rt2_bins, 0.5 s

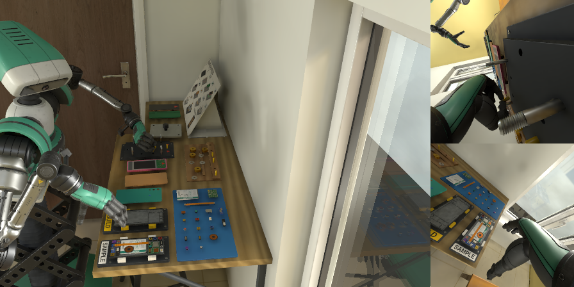R 322 -435 1029, 0 0 -100, 100 0 0, 96, tips 15 -12 123, 21 106 124, 4 106 125, -13 107 122, -28 104 102. L 472 197 889, 82 -23 -53, 28 96 0, 0, tips 18 -36 106, 19 -54 108, 6 -44 65, -10 -42 57, -21 -41 52. Base. Camera 495 -1339 1761, 13 87 -48, 99 -14 3

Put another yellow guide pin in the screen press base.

0 128 128 128 128 128 128 0 128 128 128 128 128 128 128 128 128 128 128 128 128 128 128 128 126 122 128 128 129 255 128 128 128 128 128 128 128 128 128 128 128 128 128 128 128 128 128 128
